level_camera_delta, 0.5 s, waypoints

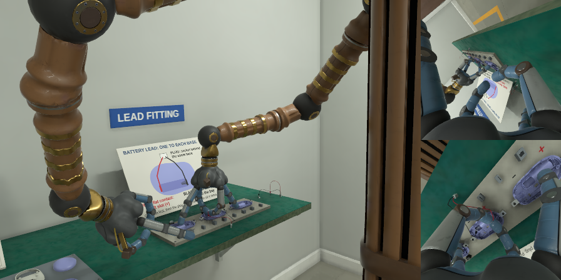R -20 422 1144, -4 100 -3, -65 0 76, 0, tips 0 -8 163, 125 0 172, 0 9 163, -135 0 167. L -183 354 876, 43 55 72, -28 84 -47, 12, tips 0 16 163, 146 -1 158, 0 -16 163, -146 0 158. Base. Camera 1302, -1 13 99, 100 4 0

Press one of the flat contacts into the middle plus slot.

R500498500500500500500t500502499i505500498m500495497r498500499 L500500500500500500499t500500500i500500500m500500500r500500500 B500500500
